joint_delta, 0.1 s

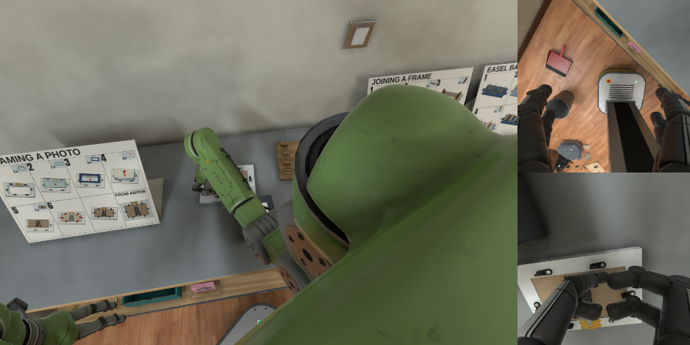R joints 12 1 31 72 134 129 81, 498 -290 44, 1 0 -100, 77 64 0, 0, tips 0 0 147, 18 11 108, -18 11 108, -18 -11 108. L joints -5 -59 92 84 107 163 -159, 346 176 206, 0 0 -100, 0 -100 0, 126, tips 18 74 147, 18 -74 147, -18 -74 147, -18 74 147. Torso joints 768. Base. Head -48 55. Camera 80 -54 804, 38 -43 -82, -75 -67 0

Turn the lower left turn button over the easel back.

R502463495553484528666500i500501501m500500500r500499501 L500501500499500500500500 B500500500 E501500
